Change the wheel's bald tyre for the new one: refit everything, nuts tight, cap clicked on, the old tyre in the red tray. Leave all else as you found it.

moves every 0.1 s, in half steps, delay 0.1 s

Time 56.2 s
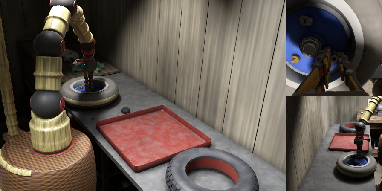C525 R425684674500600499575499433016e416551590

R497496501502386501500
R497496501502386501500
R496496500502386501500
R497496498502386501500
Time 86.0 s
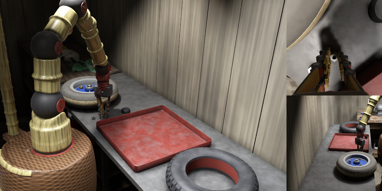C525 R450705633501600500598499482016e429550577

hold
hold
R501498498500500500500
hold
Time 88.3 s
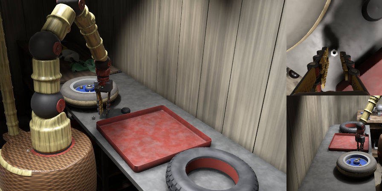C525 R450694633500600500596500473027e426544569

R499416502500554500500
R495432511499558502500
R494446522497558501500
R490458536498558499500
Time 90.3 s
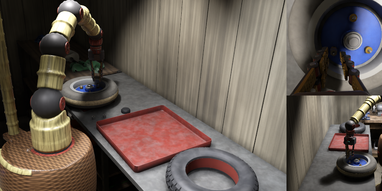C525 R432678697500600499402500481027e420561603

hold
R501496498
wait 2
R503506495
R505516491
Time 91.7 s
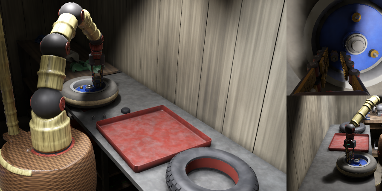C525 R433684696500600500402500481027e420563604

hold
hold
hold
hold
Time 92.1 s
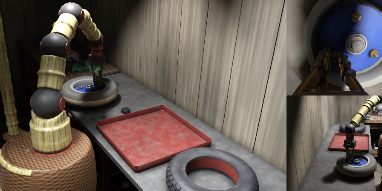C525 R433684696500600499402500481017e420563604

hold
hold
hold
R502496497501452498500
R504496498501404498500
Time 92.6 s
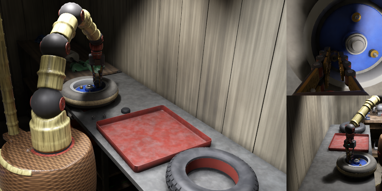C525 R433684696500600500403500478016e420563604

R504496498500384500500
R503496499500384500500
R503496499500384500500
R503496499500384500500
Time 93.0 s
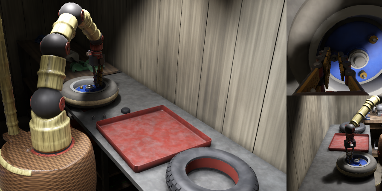C525 R433684697500600499452500412016e420564604

R503496499500384500500
R502496501500384500500
R502496501500382500500
R500496500502382501500
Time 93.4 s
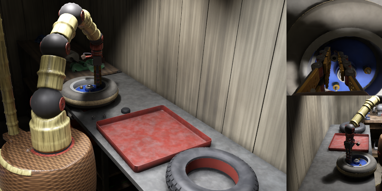C525 R433684697500600499536499407016e420564605

R500496500502384501500
R500496500500384500500
R500496500500384500500
R498496499500384500500
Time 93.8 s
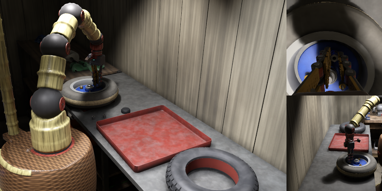C525 R433684698500600500595500468016e420564605

R499496497500384500500
R499496497500384500500
R499496497500384500500
R499496497500382500500
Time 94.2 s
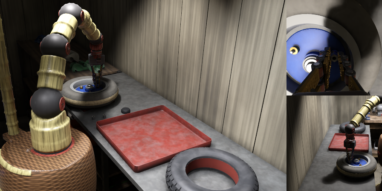C525 R433684698500600500586500552016e420564605

R500496496500382500500
R500496496500384500500
R500496496500384500500
R500496496500384500500
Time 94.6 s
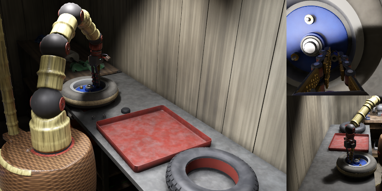C525 R432684697500600500516500599016e420564604

R500496496500384500500
R503494495500384500500
R503494495500384500500
R503496495500392500510
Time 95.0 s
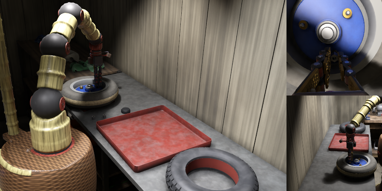C525 R432684697500600500435500576016e420563604

R502496497500432500509
R502496497500474500500
hold
hold
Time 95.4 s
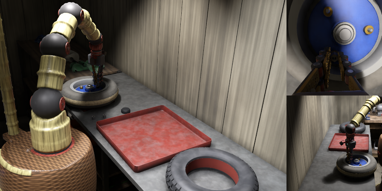C525 R433683697500600500409500542021e420563604

hold
R498494496500508500500
R498496499500548500500
R500496500500592500500
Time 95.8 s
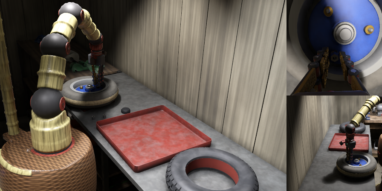C525 R433683697500600500413500548025e420563604

R503498499500614500500
R503498499500616500500
R501496498500616500500
R501496498501618498500
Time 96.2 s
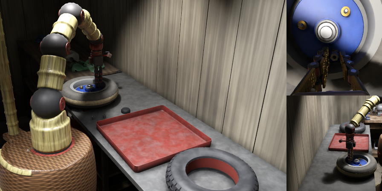C525 R433684697500600499477501597025e420564605

R501496498501618498500
R500496496500616500500
R500496496500616500500
R499496497500616500500
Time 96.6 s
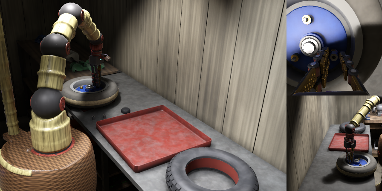C525 R433684697500600499560500580025e420564604

R499496497500616500500
R499496497500616500500
R502496497500618500500
R502496497501618498500
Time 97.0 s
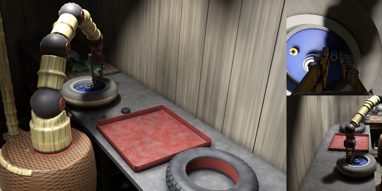C525 R433684697500600499600500506025e420564605

R500496496501616498500
R499496497502616501500
R499496497502616501500
R500496496500616500500
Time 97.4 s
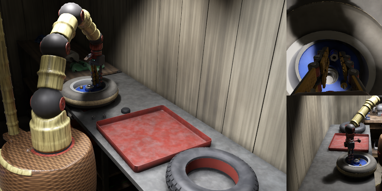C525 R433684697500600500569500427025e420564604

R500496496500616500500
R499496497500618500500
R499496497500618500500
R499496497500616500500
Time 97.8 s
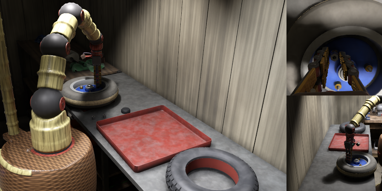C525 R433684697500600500488500401025e420564605

R502496497500616500500
R502496497502608501475
R499496497503568499500
R499496497500526500500
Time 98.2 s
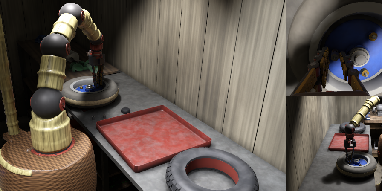C525 R433684697500600500420500440025e420563604

R500496496500504500500
hold
hold
hold
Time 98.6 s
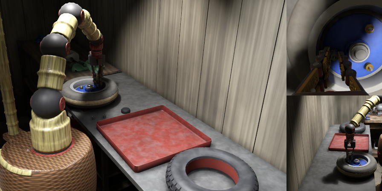C525 R433684697500600500418500443017e420564604

hold
hold
hold
R501494498500452500500
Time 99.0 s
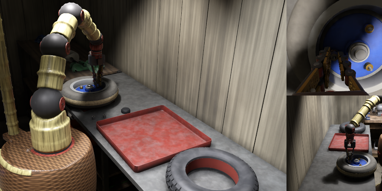C525 R433684697500600500418500443016e420564604

R501494498500402500500
R501494498500384500500
R501494498500382500500
R501494498500382500500
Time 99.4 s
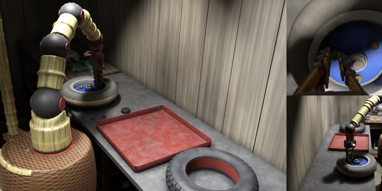C525 R433684697500600500470500404016e420564604

R501494498500382500500
R501494498500382500500
R501494498500382500500
R501494498500380500500
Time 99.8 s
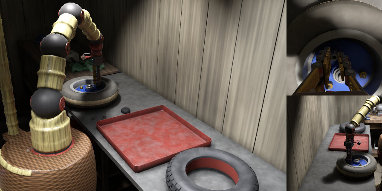C525 R433684697500600500554500416016e420564604

R501494498500380500500
R501494498500382500500
R501494498500382500500
R501494498500382500500
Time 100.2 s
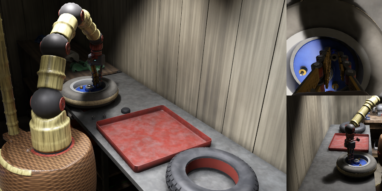C525 R433684697500600500599500488016e420564604

R501494498500382500500
R501494498500382500500
R501494498500382500500
R501494498500382500500
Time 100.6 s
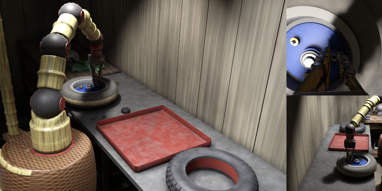C525 R433684697500600500573500568016e420564604

R501494498500382500500
R501494498500380500500
R501494498500380500500
R501494498500382500500
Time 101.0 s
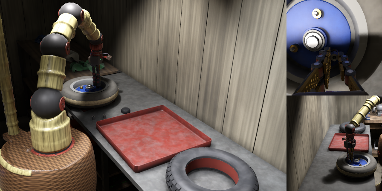C525 R433684697500600500495500600016e420564604

R501494498500382500500
R501494498500382500500
R501494498500390500510
R501494498500430500509
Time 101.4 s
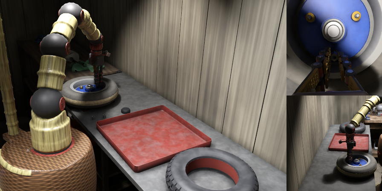C525 R433683697500600500421500561016e420564604

R501494498500474500500
hold
hold
hold
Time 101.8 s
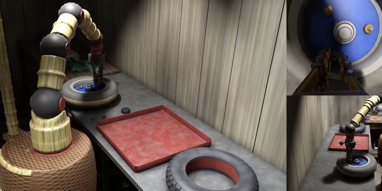C525 R433683697500600500410500543022e420564604

R500496496500508500500
R500496496500548500500
R499498497500590500500
R499498497502612501500
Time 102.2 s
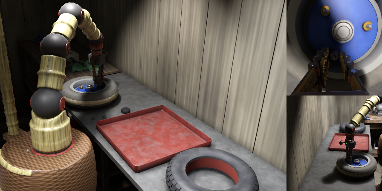C525 R433683697500600499423501564025e420564605

R499498497500616500500
R500496496500616500500
R500496496500618500500
R499496497500618500500
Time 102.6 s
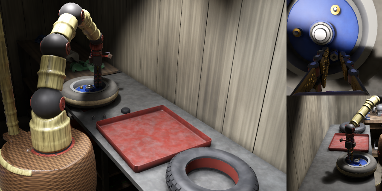C525 R433684697500600500498500600025e420564604

R499496497500616500500
R501496498500616500500
R502496497500616500500
R500496496500616500500
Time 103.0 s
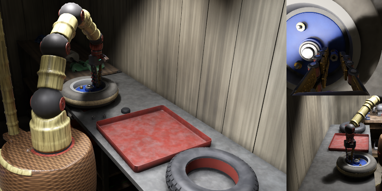C525 R433683697500600500576500565025e420564604

R500496496500618500500
R499496497500618500500
R499496497500616500500
R499496497500616500500
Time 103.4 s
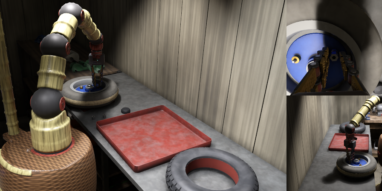C525 R433684697500600500599500484025e420564604

R502496497500616500500
R502496497500616500500
R500496496500616500500
R499496497500618500500
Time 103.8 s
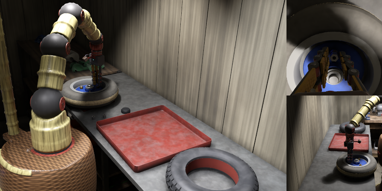C525 R433684697500600500551500414025e420564604

R499496497500618500500
R499496497500616500500
R500496496501616498500
R500496496501616498500
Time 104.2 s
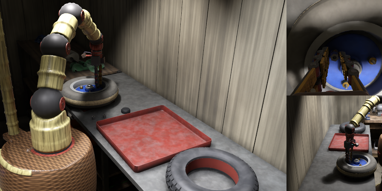C525 R433684697500600499467499406025e420564605

R499496497502608501475
R499496497502568501500
R502496497500526500500
hold
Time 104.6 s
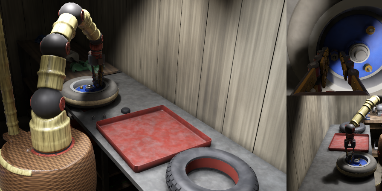C525 R433684697500600500418500443025e420564604

hold
R501496498
hold
hold
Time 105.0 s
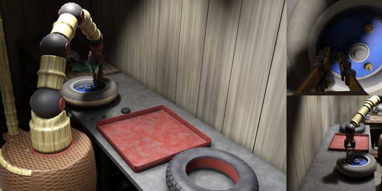C525 R433684697500600500417500444017e420564604

hold
hold
R501496498500450500500
R501496498500402500500
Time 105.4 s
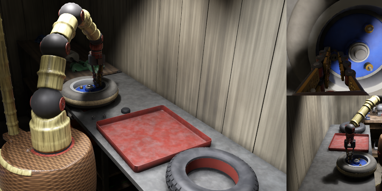C525 R433684697500600499426500433016e420564605

R501496498500384500500
R501496498500382500500
R501496498502382501500
R501496498502382501500
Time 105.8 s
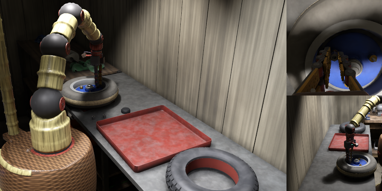C525 R433684697500600500503500400016e420564604

R501496498500382500500
R501496498500382500500
R501496498500382500500
R501496498500382500500
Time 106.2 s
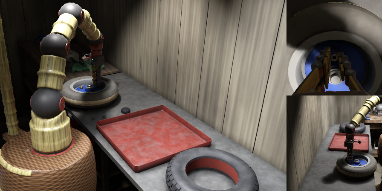C525 R433683697500600500578500438016e420564605

R501496498500382500500
R501496498500382500500
R501496498500382500500
R501496498500382500500
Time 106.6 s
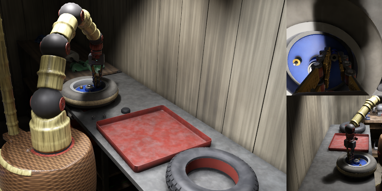C525 R433683697500600500598500520016e420564605

R501496498500380500500
R501496498500380500500
R501496498500382500500
R501496498500382500500
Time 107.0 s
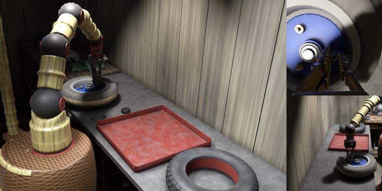C525 R433683697500600500547500588016e420564605

R501496498500382500500
R501496498500382500500
R501496498500382500500
R501496498500382500500
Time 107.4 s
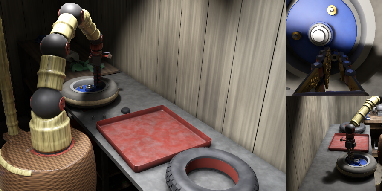C525 R433683697500600500463500593016e420564604

R501496498500382500500
R501496498500390500510
R501496498500430500509
R501496498500472500500
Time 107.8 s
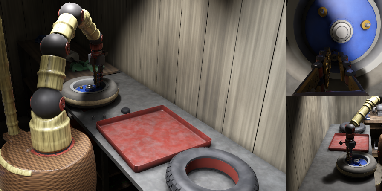C525 R433683697500600500411500545017e420564604

hold
hold
hold
R500494496502508501500
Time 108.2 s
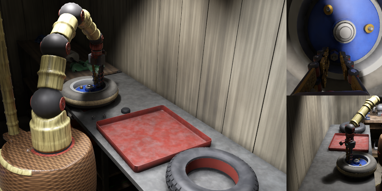C525 R433683697500600500410501543025e420564604

R500496496500550500500
R500498496500592500500
R499498497500612500500
R501496498500616500500
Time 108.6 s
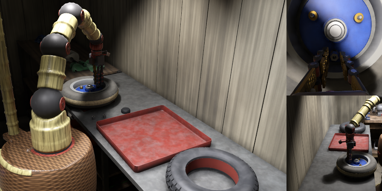C525 R433683697500600500447500585025e420564604

R501496498500616500500
R500498496500616500500
R500496496500618500500
R499496497501618498500
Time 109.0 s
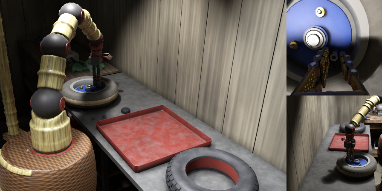C525 R433684697500600500531500595025e420564604

R499496497501616498500
R500496496500616500500
R502496497500616500500
R501496498500616500500
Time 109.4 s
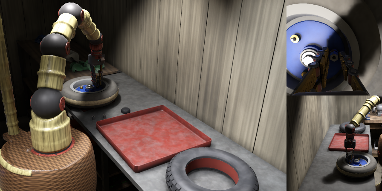C525 R433683697501600500593500538025e420564604

R499496497500618500500
R499496497502618501500
R500496496502616501500
R500496496500616500500
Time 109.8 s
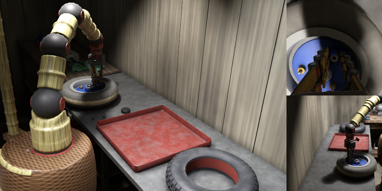C525 R433683697500600500588500453025e420563604

R500496496500616500500
R499496497500616500500
R499496497500616500500
R499496497500618500500
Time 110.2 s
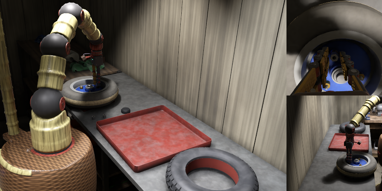C525 R433683697500600500521499402025e420564604

R500496496500618500500
R502496497500616500500
R501496498500616500500
R499496497501608498475
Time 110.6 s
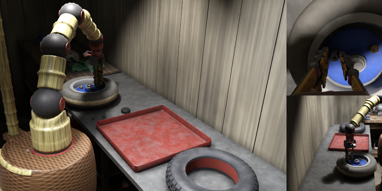C525 R433684697500600499439499421025e420564605

R499496497501568498500
R500496496502526501500
R500496496502504501500
hold
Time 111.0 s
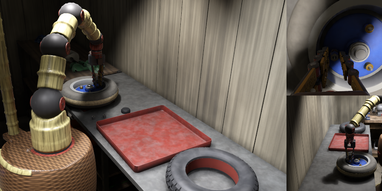C525 R433684697500600500417500444020e420563604

hold
R501496498
hold
hold
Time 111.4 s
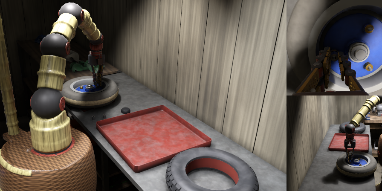C525 R433684697500600500418500443016e420564604

hold
R501496498500452500500
R501496498500402500500
R501496498500384500500
